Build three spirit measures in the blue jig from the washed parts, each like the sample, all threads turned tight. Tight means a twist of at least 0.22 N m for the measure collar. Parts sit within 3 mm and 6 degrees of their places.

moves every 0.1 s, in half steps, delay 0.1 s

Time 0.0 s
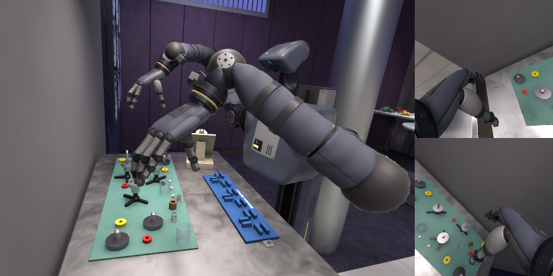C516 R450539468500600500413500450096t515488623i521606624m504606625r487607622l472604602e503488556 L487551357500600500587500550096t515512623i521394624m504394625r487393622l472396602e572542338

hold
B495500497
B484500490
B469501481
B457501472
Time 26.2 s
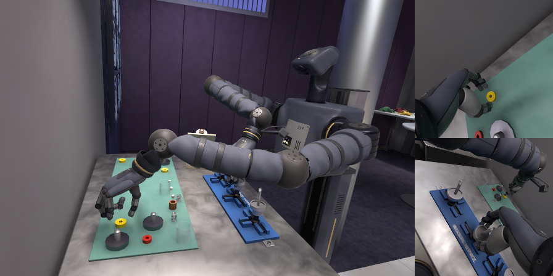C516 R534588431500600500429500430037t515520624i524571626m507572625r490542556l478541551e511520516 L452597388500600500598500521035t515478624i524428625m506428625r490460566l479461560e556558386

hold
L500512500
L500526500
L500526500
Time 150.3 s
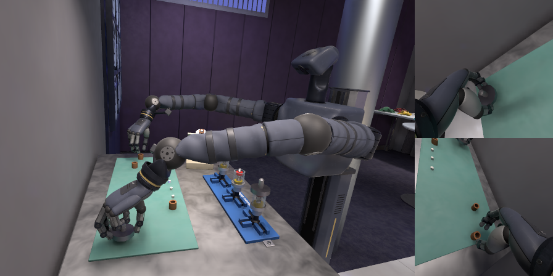C516 R433594507500600500457500410031t515524624i524570625m506569626r490540566l478539560e510544570 L460597374500600500594500533045t515484624i524424625m506425625r491459557l478459552e561534380

L575458557499504498500r499498499l500499499e562460455
L577458561502506499500e560458463
L578460562502506499500e556454473
L580464561501506497500e553458479
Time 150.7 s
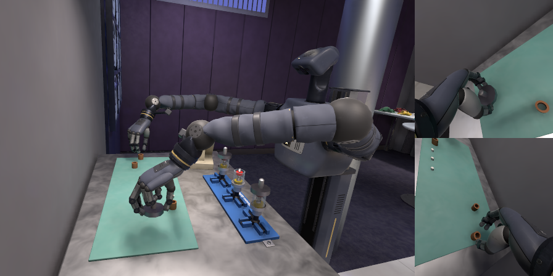C516 R434594507500600500457500410031t515524624i524570625m506569626r490540566l478539560e510544570 L477588386499600500596501529045t515484624i524424625m506425625r490457556l478458551e574523371

L580464561501506497500e549464484
L580466561502504499500e548468487
L581468563502504499500e545470489
L581470563501506497500e540474492
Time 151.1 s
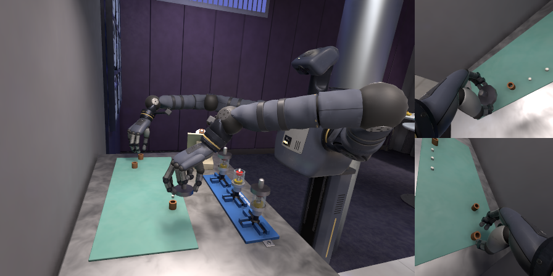C516 R434594507500600500457500410031t515524624i524570625m506569626r490540566l478539560e510544570 L494581400499600501597501526045t515484624i524424625m506425625r490457556l478458551e586514367

L581470563499506498500e537474496
L581472563499506498500e535474500
L580472566501506497500e532474502
L582476565502506499500e528476504
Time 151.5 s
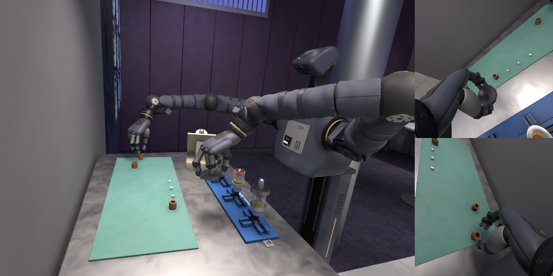C516 R434594507500600500457500410031t515524624i524570625m506569626r490540566l478539560e510544570 L515574416499600500598501521045t515484624i524424625m506425625r490457556l478458551e596507366

L581480563502506499500e523476507
L572486557501504497500
L560496548501504497500
L540506534
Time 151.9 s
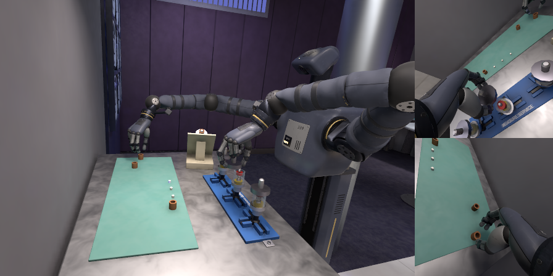C516 R434594507500600500457500410031t515524624i524570625m506569626r490540566l478539560e510544570 L529571427499600500598501518045t515484624i524424625m506425625r490457556l478458551e600503367

L523512519
L510508508
hold
hold
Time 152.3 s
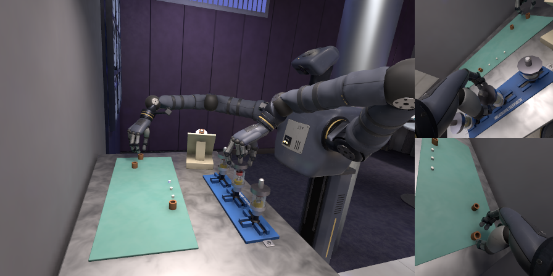C516 R434594507500600500457500410031t515524624i524570625m506569626r490540566l478539560e510544570 L534572431500600501598500517045t515484624i524424625m506425625r490457556l478458551e599502368

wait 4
L502506499
L503514498
L502514499
L500512500
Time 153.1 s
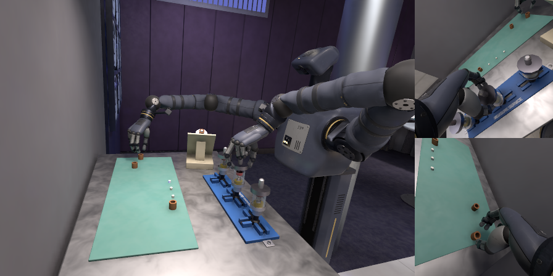C516 R434594507500600500457500410031t515524624i524570625m506569626r490540566l478539560e510544570 L534574430500600501599500517045t515484624i524424625m506425625r490457556l478458551e599503367

hold
hold
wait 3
L502500499
L502502499500504500500
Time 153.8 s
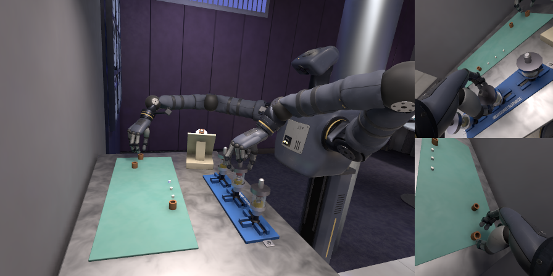C516 R434594507500600500457500410031t515524624i524570625m506569626r490540566l478539560e510544570 L534576430500600501598500517045t515484624i524424625m506425625r490457556l478458551e598503367

L501502502500520500500e513508490
L501502502500538500500
L500502500500558500500
L500502500500574500500
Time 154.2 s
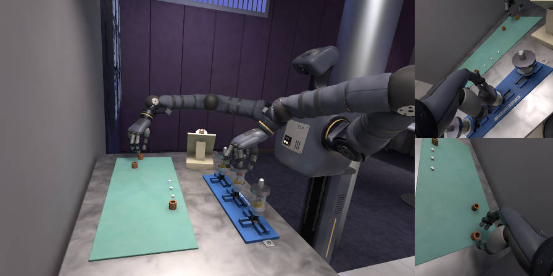C516 R434594507500600500457500410031t515524624i524570625m506569626r490540566l478539560e510544570 L534576431500600500600500502045t515484624i524424625m506425625r490457556l478458551e601506364

L502502499500578500500
L500502500500576500500
L500502500500574500500e497562476
L499502498500576500500
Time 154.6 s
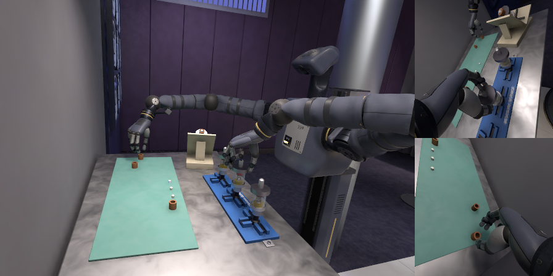C516 R434594507500600500457500410031t515524624i524570625m506569626r490540566l478539560e510544570 L534576431500600500581500442044t515484624i524424625m506425625r490457556l478458551e606520356

L499502498500578500500
L500502500500584500500
L500502500500594500500
L500502500498600501500e428522521
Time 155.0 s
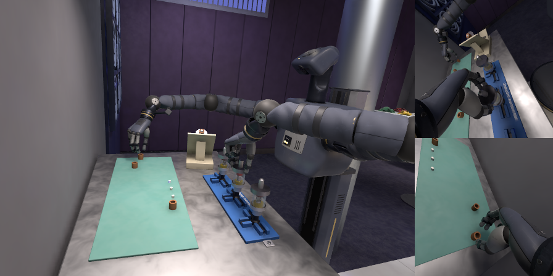C516 R434594507500600500457500410031t515524624i524570625m506569626r490540566l478539560e510544570 L534576430500600501532501405044t515484624i524423625m506425625r490457556l478458551e597529356

L500502500498602501500
L500502500500604500500e415508541
L500502500499604498500
L502502499497598499500
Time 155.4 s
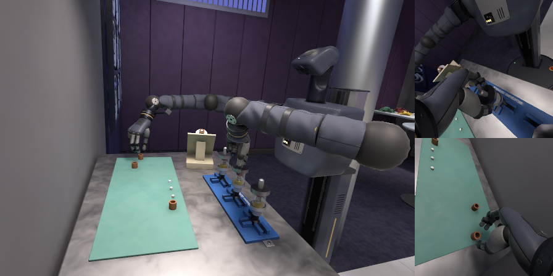C516 R434594507500600500457500410031t515524624i524570625m506569626r490540566l478539560e510544570 L534576431500600501456501410044t515483624i524423625m506425625r490457556l478458551e580532364

L502502499498590501500e435504547
L502502499498576501500
L500502500498558501500e461494536
L500502500497538499500
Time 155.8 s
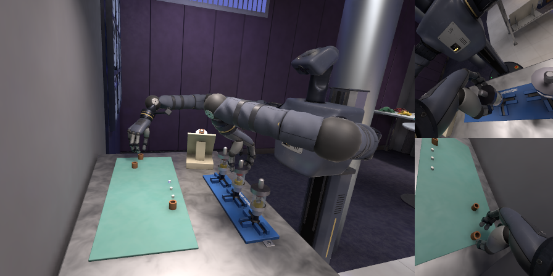C516 R434594507500600500457500410031t515524624i524570625m506569626r490540566l478539560e510544570 L534576431500600501414501449044t515484624i524423625m506425625r490457556l478458551e570533371

L501502497t501484498i498510499
L501502497
hold
hold
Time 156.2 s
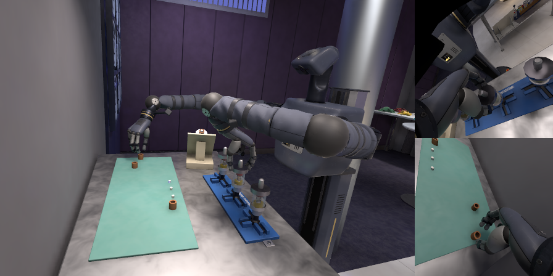C516 R434594507500600500457500410031t515524624i524570625m506569626r490540566l478539560e510544570 L534576431500600501407501464045t515484624i523424626m506425625r490457556l478458551e567532374

Lt501491499i500504499m501504499
L502500499500498500500t500499500i501500500m500499500
L503500498500496500500t500501500i500498500m500498500
L501500497499494503500t500502500i500497500m500497500
L501500497500478500500t501503500i499496500m500497500
L500498500500460500500t501505500i500495500m500495500r500501502l500501501
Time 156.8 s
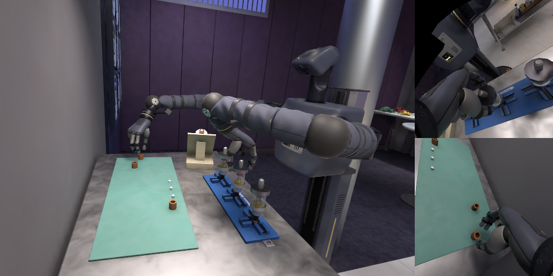C516 R434594507500600500457500410031t515524624i524570625m506569626r490540566l478539560e510544570 L534576431500600500408500460050t514487624i523421626m506422625r490457556l478458551e568532373

L500500500500438500500t501503500r501503503l500500503e540498466
L500500500500420500500t500501500r500502506l500501504
L502500499500406500500r500501504e569492453
L502500499501396502500r500500503l501502505
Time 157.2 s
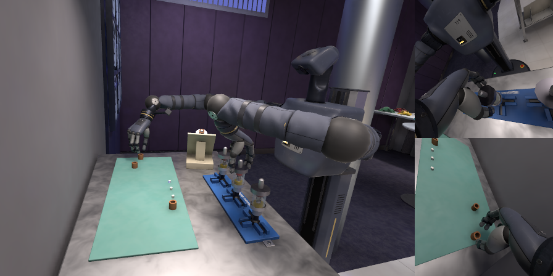C516 R434594507500600500457500410031t515524624i524570625m506569626r490540566l478539560e510544570 L534576431500600500441500420058t515490624i523417626m506418625r490460560l478459555e580531364

L500498500501394502500r500500502l501502503
L500498500503394501500r500500502l501501503e587484463
L500498500503396501500r500500502
L501498502501400502500r500500502e572462487
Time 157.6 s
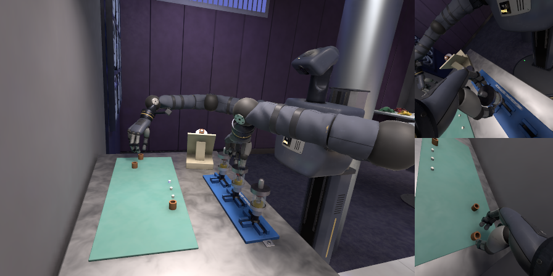C516 R434594507500600500457500410031t515524624i524570625m506569626r490540566l478539560e510544570 L534576430500600500517500402057t515490624i523417626m506418625r490460563l479461559e598528356

L501500502500410500500r500500502l500500501
L501498502501420502500e538454505
L500498500501426502500
L500498500500426500500
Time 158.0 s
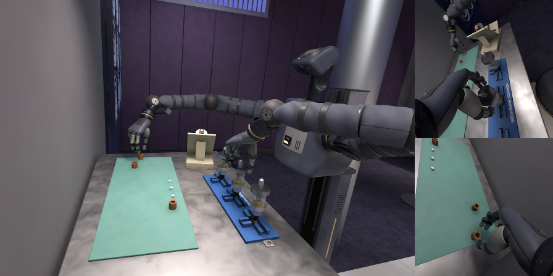C516 R434594507500600500457500410031t515524624i524570625m506569626r490540566l478539560e510544570 L534576431500600500575500433057t515490624i523417626m506418625r490460566l478461560e607518356

L500500500500426500500
L501500502500424500500e477470519
L501500502502418499500
L498500501502412499500
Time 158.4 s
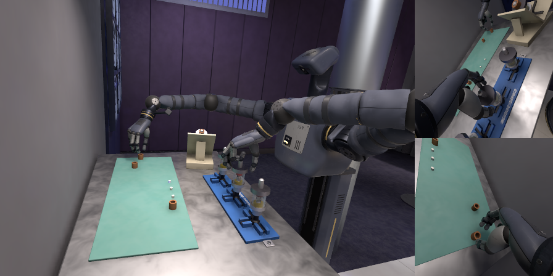C516 R434594507500600500457500410031t515524624i524570625m506569626r490540566l478539560e510544570 L534576431500600501599500485057t515490624i523417626m506418625r490460566l478461560e602511361

L498500501499406498500e429438567
L498500501499398498500
L498500501499392498500e420442596
L500500500499392498500
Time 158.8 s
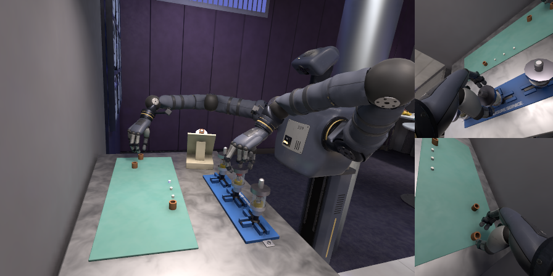C516 R434594507500600500457500410031t515524624i524570625m506569626r490540566l478539560e510544570 L534576431500600501583500556057t515490624i523417626m506418625r490460566l478461560e586498378

L502500499499398498500
L503500501499406498500t500499500m500501500e449484569
L503500501501422497500t500495500i501505500m500505500
L501500502501442497500
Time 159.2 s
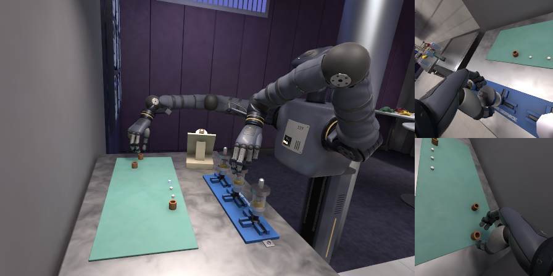C516 R434594507500600500457500410031t515524624i524570625m506569626r490540566l478539560e510544570 L534576430499600500523500597057t515489624i523417626m506418625r490460566l478461560e575494393

L501500502499466498500t500495500m500505500
Lt500496500i500505500m500505500
Lt500501500i500505500m500501500
L502500499502502499500t500498500i499502500
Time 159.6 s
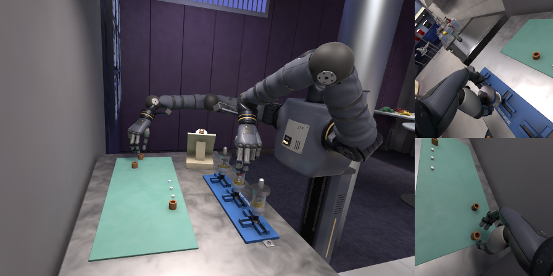C516 R434594507500600500457500410031t515524624i524570625m506569626r490540566l478539560e510544570 L534576431500600500501500600047t515485625i524422626m506423625r490460566l478461560e573494395

L500502500502514499500t501490499i499503499m500503499r500500499l501500498
L500502500500532500500t501483498i499505499m500506499r500500497l501500497
L500500500500554500500t500483498i499507499m500507499e524496474
L502500499501574502500t500484497i499509499m500509498r500500497l501500497
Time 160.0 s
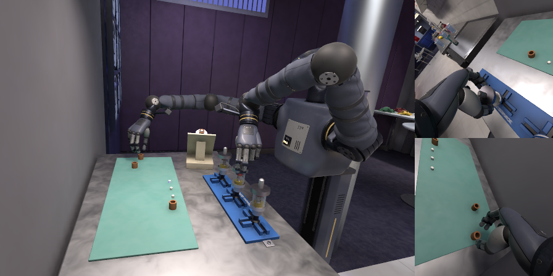C516 R434594507500600500457500410031t515524624i524570625m506569626r490540566l478539560e510544570 L534576431500600500519500598045t516483624i524423625m506424625r490460564l479461558e576494392

L502500499501588502500t499484497r500500497
L501500497500600500500l501500498e558524422
L499500498500606500500r500500497l500500498
L502500499501608502500e580554409
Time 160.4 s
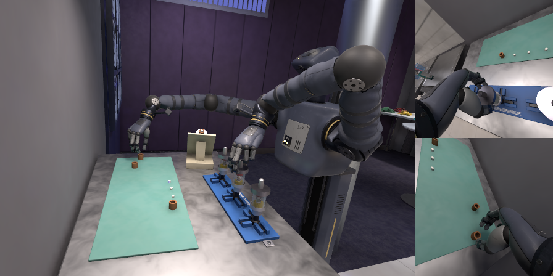C516 R434594507500600500457500410031t515524624i524570625m506569626r490540566l478539560e510544570 L534576431501600501578499563044t516483624i524424625m506424625r490460561l480461555e588500375

L502500499501604502500r500499497l500500498
L502500499501596502500
L502500499501590502500
L499500498501584502500t498484497i500508499r499499499l500499499e545548463
